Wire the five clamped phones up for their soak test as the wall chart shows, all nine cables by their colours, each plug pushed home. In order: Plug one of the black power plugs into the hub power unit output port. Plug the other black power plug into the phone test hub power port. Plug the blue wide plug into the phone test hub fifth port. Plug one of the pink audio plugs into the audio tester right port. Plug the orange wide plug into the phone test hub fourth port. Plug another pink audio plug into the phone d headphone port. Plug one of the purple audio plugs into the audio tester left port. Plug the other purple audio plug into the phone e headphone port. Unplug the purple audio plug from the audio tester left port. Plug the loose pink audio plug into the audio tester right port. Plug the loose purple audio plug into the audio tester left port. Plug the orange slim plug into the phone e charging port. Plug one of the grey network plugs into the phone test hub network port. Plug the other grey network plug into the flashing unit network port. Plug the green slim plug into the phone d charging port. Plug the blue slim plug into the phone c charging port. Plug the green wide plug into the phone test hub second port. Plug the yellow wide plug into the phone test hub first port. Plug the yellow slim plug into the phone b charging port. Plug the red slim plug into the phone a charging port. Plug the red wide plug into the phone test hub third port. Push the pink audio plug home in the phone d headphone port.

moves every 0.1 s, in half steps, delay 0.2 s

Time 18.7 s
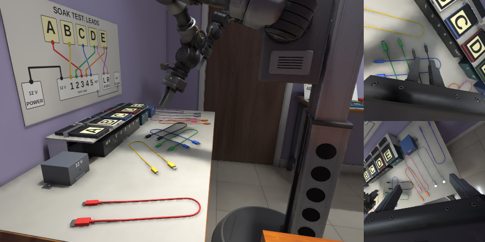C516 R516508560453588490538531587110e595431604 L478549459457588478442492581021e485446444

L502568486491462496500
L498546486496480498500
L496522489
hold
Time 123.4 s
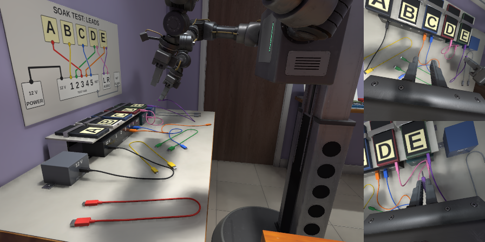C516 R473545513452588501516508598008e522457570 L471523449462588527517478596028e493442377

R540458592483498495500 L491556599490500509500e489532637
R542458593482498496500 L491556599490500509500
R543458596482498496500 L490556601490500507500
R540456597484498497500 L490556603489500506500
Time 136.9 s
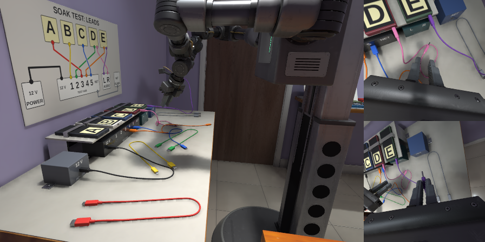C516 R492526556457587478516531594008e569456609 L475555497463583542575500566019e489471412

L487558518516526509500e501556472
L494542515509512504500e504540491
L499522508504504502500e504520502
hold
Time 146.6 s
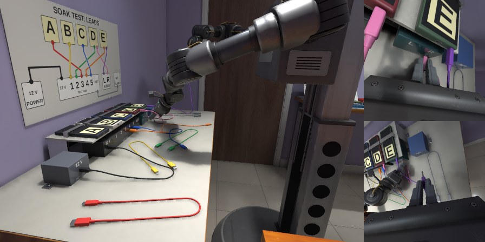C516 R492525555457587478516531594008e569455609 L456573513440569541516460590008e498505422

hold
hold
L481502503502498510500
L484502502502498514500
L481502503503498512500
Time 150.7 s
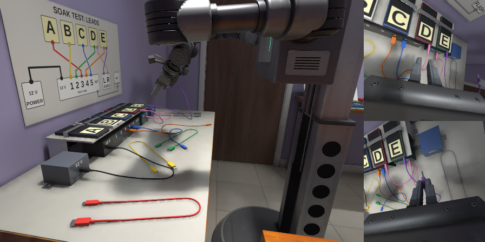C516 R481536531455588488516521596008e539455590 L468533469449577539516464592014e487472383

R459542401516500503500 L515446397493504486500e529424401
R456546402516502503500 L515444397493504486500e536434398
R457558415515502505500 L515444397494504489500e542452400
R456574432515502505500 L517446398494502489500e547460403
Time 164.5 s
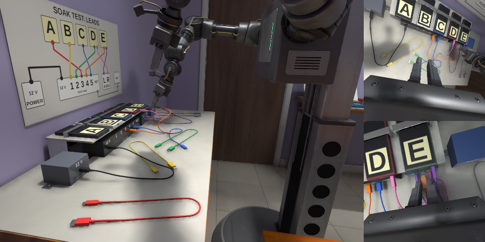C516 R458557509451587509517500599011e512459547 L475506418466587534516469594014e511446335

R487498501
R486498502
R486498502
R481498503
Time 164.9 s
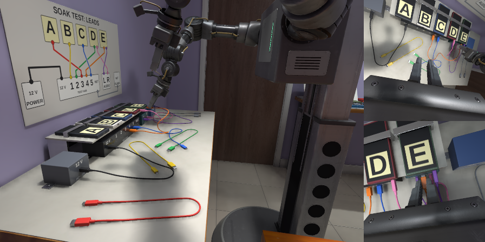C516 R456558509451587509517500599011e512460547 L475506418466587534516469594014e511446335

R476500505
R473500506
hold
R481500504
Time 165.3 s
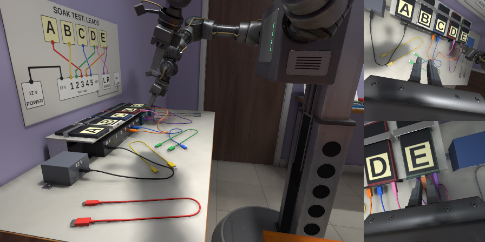C516 R455557509452588508517500599011e512460546 L476505418465587535516469594014e511446335

hold
hold
R490500502
R497500501500500504510
R500500500500500504506
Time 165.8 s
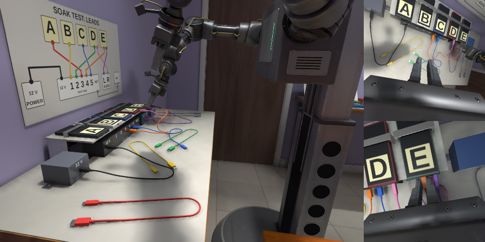C516 R455557509453588508517500599011e512460546 L476505418466587535516469594014e511446335

hold
hold
hold
hold
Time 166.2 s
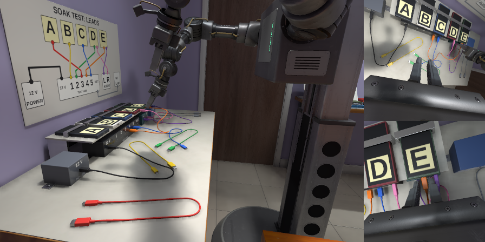C516 R454558509451587508517500599017e512460547 L475506418466587534516469594014e511446335

R502498501
R507488499
R515474500500502500506
R530460507500508500500
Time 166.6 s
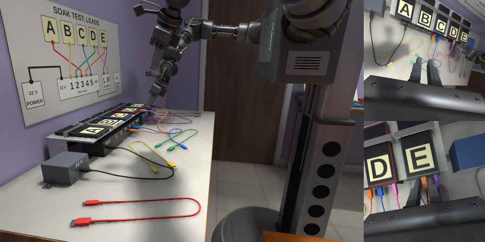C516 R455557509451587508517500599017e512459547 L475506418466587534516469594014e511446335

R541456516500518500500
R546464529500534500500
R546480540500550500500e499478482
R543492547500558500500 L500500500
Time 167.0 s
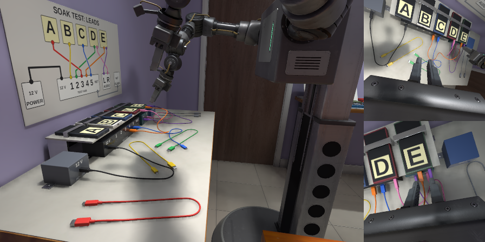C516 R462549512452587514529500596023e513453549 L475506418466587534516469594014e511446335

R540498548501562498500
R540500548501562498500e493500475
R540502548501562498500e495488467
R540502548502562501500e497482468
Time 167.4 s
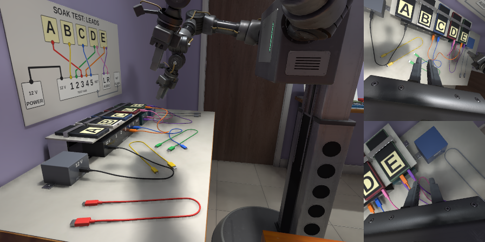C516 R470548521462587532564501576023e513452545 L475506418466587534516469594014e511446335

R539500546502562501500e498480471
R540500542501562498500e498488479
R539500541501560498500e499488482
R539502539500560500500e500494491
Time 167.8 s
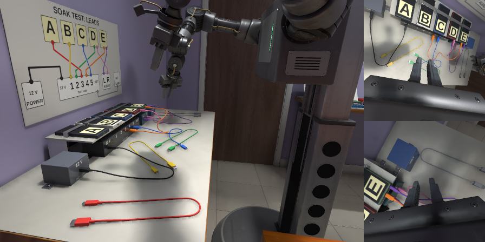C516 R478548530478587545590500543023e512448540 L475506418466587535516469594014e511446335

R538502539500560500500e501496498
R539502539500562500500e502494501
R538502537500560500500
R537500536500560500500
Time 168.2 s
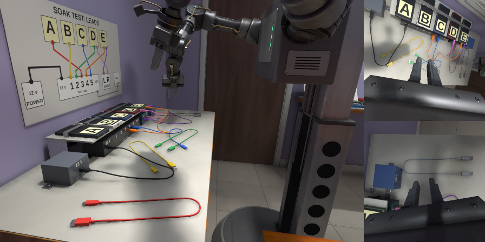C516 R486549538499587550600500502023e512447539 L475506418466587534516469594014e511446335

R538500537499560497500e504506526
R538500537499560497500e506498522
R539500535500560500500e507502529
R538502532500560500500e509510543
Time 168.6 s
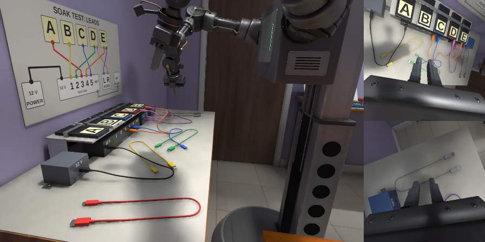C516 R494549546522587545590500457023e513447544 L475506418466587534516469594014e511446335

R538502532500560500500
R537504534500560500500
R538510532500560500500
R537514530500560500500e521516557
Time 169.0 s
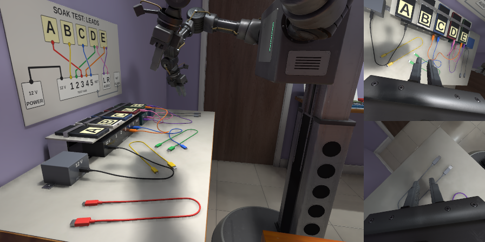C516 R501549552536587534569500427023e516450554 L475506418466587535516469594014e511446335

R536520527500560500500e521510551
R536528522500560500500e521520551
R532536516500560500500e523534556
R529546508500560500500e525546557
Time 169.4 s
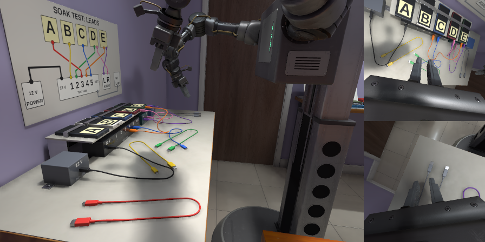C516 R508553557547587517533500405023e520453565 L475506418466587535516469594014e511446335

R523552503500556500500
R518552499498542499500
R512542497498526499500
R508524497500512500500
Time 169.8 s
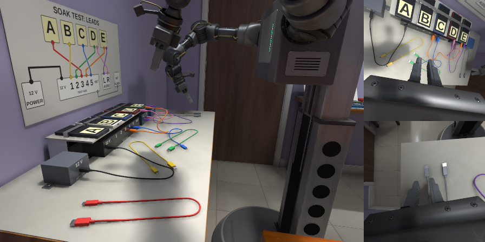C516 R513563559550587498496500400023e524463574 L475506418466587534516469594014e511446335

hold
hold
R500500500
hold
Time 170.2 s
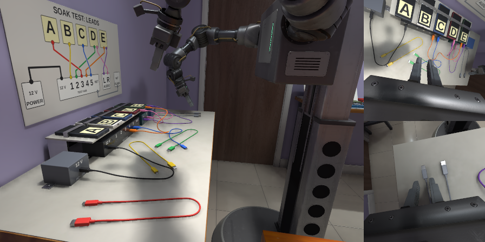C516 R514566558550586495491500400023e525465576 L475506418466587534516469594014e511446335

R504508500
R512520497
R519534496
R523540497500498500500
R522538499
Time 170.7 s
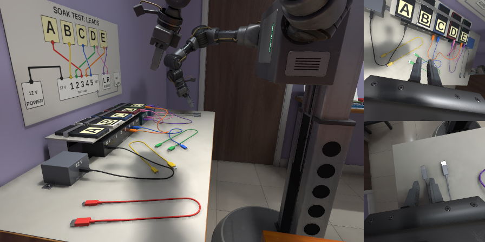C516 R515569558550587495491500400023e525468577 L475506418466587534516469594014e511446335

R519530497
R513520499
R509516500
R507512499
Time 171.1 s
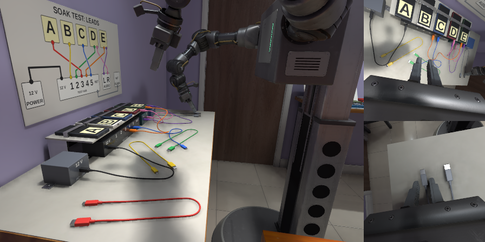C516 R519576557550586496492500400023e526472578 L475506418466587534516469594014e511446335

R503506499
hold
hold
hold
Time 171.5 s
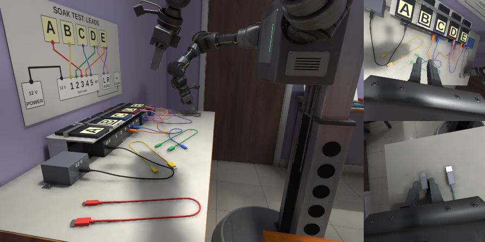C516 R521578557550587496492500400023e526474578 L475506418466587534516469594014e511446335

R500498500500500500477
hold
R500500500
hold
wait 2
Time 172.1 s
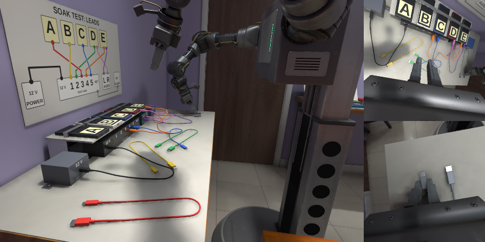C516 R520577557550586496492500400013e526474578 L475506418466587534516469594014e511446335

R500494500
R500484500
R501466498500496500500
R499446497500488500500
R495428496500472500500
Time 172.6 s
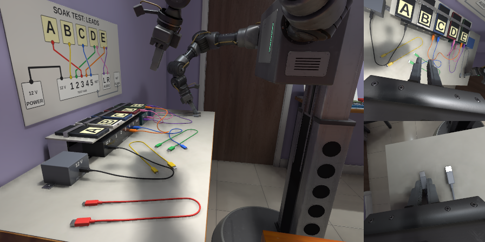C516 R520575557550587496492500400013e527471579 L475506418466587534516469594014e511446335

R494416493500456500500
R487414485501444498500
R479422473501442498500
R468438459501440498500e462436418
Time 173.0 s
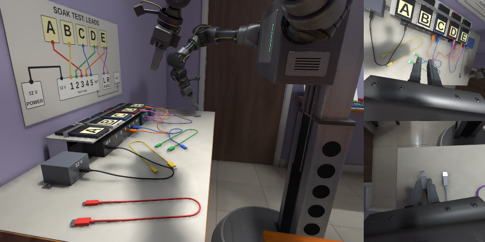C516 R519561556549587507514500401013e525459575 L475506418466587534516469594014e511446335

R460458447500440500500e458442398
R454478440500440500500e459456390
R454492436500440500500
R453498438500440500500
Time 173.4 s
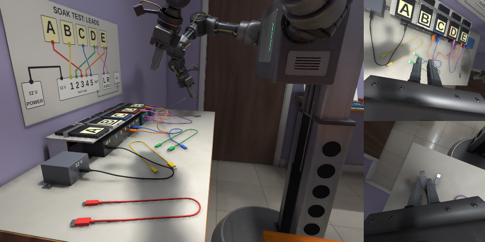C516 R513550548542587527553500415013e517448556 L475506418466587534516469594014e511446335

R451500437499440502500
R452500440499442502500
R453500438500442500500
R453500438500440500500
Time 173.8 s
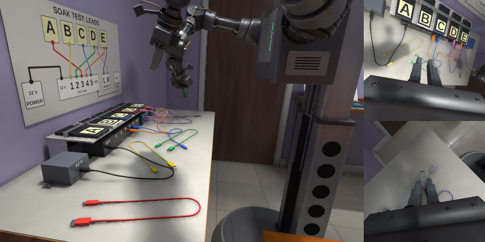C516 R503549535528587541583500444013e512446538 L475506418466587534516469594014e511446335

R453500438500440500500e498486420
R453500438499440502500e500494432
R452500435499440502500e501498439
R454500436500442500500
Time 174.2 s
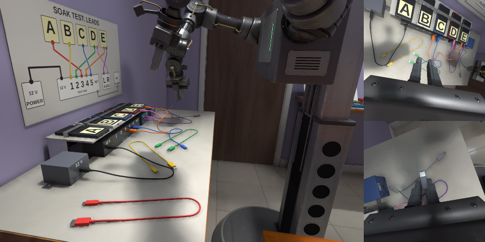C516 R494549523509586549598500482013e511445522 L475506418466587534516469594014e511446335

R452500435500442500500
R450500434500440500500
R452498431499440502500e500510476
R452498431499440502500e498516486
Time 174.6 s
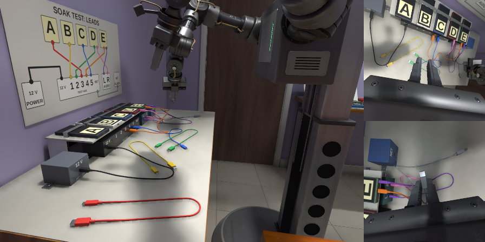C516 R484549510489586549597499523013e512445511 L475506418466587534516469594014e511446335

R452500431499440502500e496520494
R451506428500438500500e497520492
R449512427500440500500e495528498
R449524433500440500500e491540511
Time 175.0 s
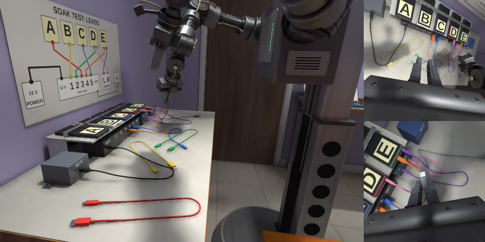C516 R474549495470587540579500561013e511449508 L475506418466587534516469594014e511446335

R449542442497440501500e486558522
R452560461497442501500e485572539
R457576479499442502500e486584555
R466574492499450502500e489574554
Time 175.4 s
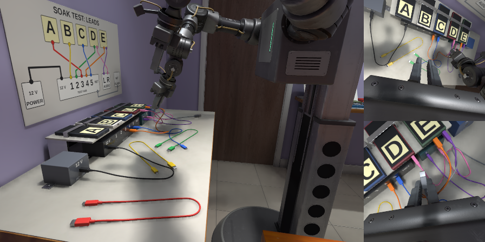C516 R464555482457587524548500588013e509459511 L475506418466587535516469594014e511446335

R477562498499464502500e496558544
R485546500498478499500e499546532
R490536502e500538520
R493524501e500526509
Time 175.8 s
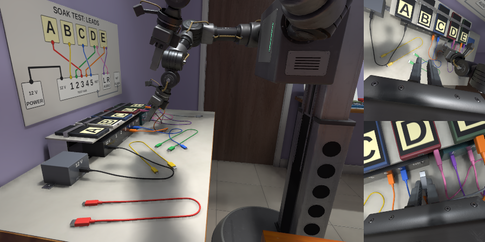C516 R457570480451587509518500598013e508472520 L475506418466587534516469594014e511445335

Re501514503
hold
hold
hold
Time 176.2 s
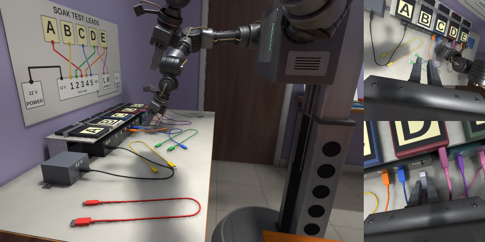C516 R456573481451587508517500599013e508476521 L475506418466587534516469594014e511446335

R495500502
R490500502
R488500503
R486500502
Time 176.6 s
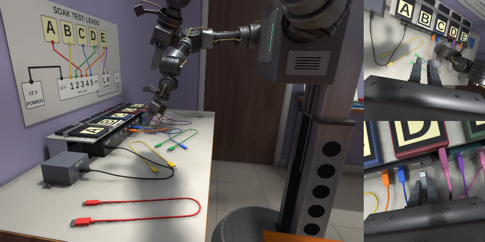C516 R455573481451587508517500599013e508476521 L475506418466587534516469594014e511446335

R486498502
R487498501
R488500501
R488500503
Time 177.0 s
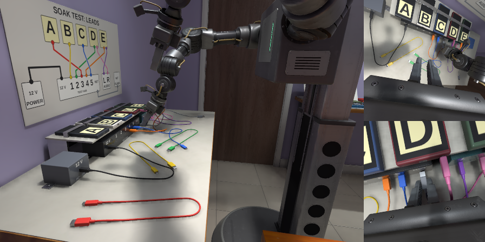C516 R452572481451587508517500599013e508476520 L475506418466587534516469594014e511446335

R487502505
R483502503
R482502505501500503500
R481502504
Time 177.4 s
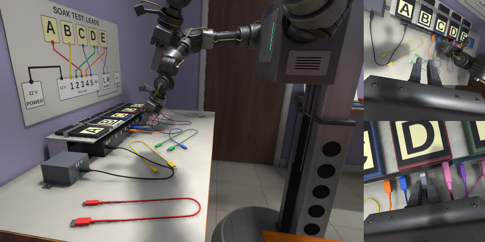C516 R451572481451587508517500599013e508476520 L476505418466587534516469594014e511446335

R475502507
R473502506
hold
hold
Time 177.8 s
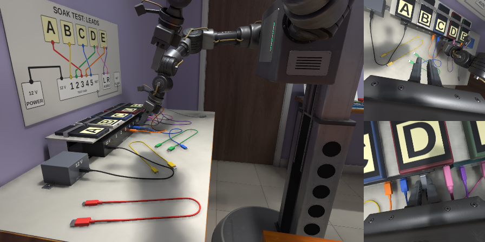C516 R450572482452587508517500599013e508477519 L476505418466587535516469594014e511446335

hold
R489502504
R499502502500502504510
R501502503501500503506
R501502503499500502500
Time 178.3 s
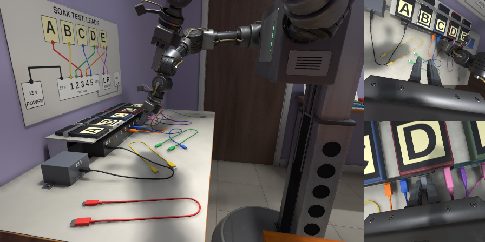C516 R450572482451587508517500599013e508477520 L476505418466587535516469594014e511446335

hold
R504496500
R508486497
R514472498500502500504
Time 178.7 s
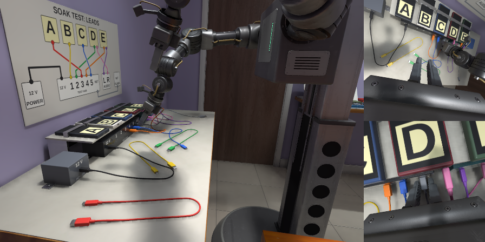C516 R450573482451587508517500599019e508477520 L475506418466587534516469594014e511446335

R524452500500508500500
R532434506500518500500
R536426514500536500500e500448485
R537426525501552498500e502450475
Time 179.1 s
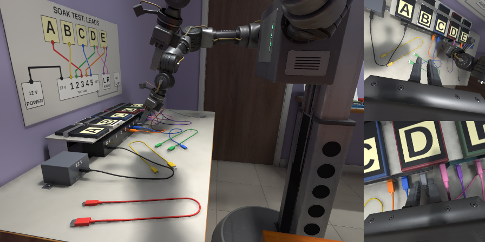C516 R453566482451586510520501598023e508470522 L475506418466587534516469594014e511446335

R543438536501560498500e505442465
R549454548501562498500e506440466
R556472557503562499500e508446471
R557482560503562499500e509456475
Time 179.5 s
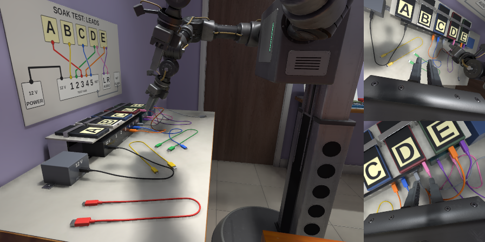C516 R461552487457587525552501585023e509459517 L475506418466587535516469594014e511446335

R558492561500564500500e506468481
R558498556500562500500e506472487
R560500557501562498500e505476493
R559500555501562498500e504482502
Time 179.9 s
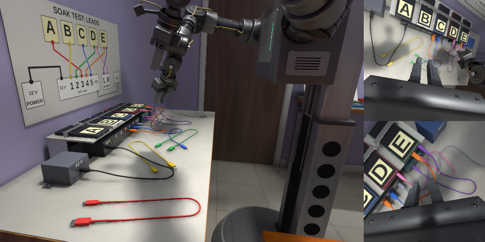C516 R472549499471587541583501556023e510452514 L475506418466587534516469594014e511446335

R560500553501562498500e503484508
R560500553501562498500e502486516
R558500552501562498500e500494530
R557500549500560500500e502488536
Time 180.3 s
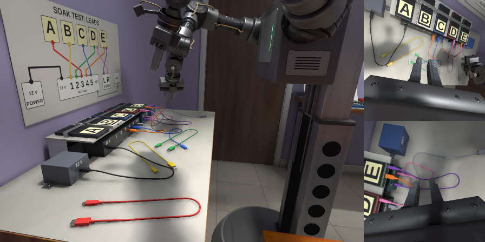C516 R484549509491587549599500517023e511448515 L475506418466587535516469594014e511446335

R559500550500562500500e501492547
R557498549500560500500e501498557
R560500548501560498500e502506571
R560502548501560498500e505508579
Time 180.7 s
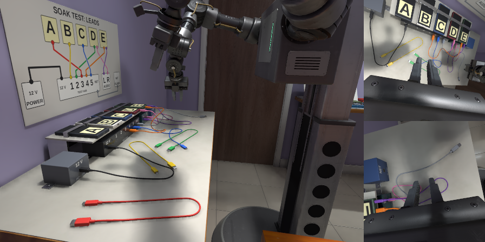C516 R496549519512587548597501475023e511447525 L475506418466587535516469594014e511446335

R560504548500562500500e509504583
R559510546498560499500e513506584
R559520544498560499500e516518588
R557534540500562500500
